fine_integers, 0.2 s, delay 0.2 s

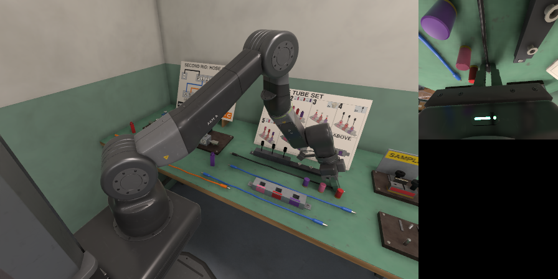R 525 -501 15, -2 -48 -88, 100 -4 0, 10. Base. Camera -140 -344 562, 72 43 -54, 50 -87 -2
52526,-50139,1533,19833,19053,-5073,1020,0,0,0

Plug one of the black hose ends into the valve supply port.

52619,-48490,7228,20255,19231,-4476,0,6,-7,-4
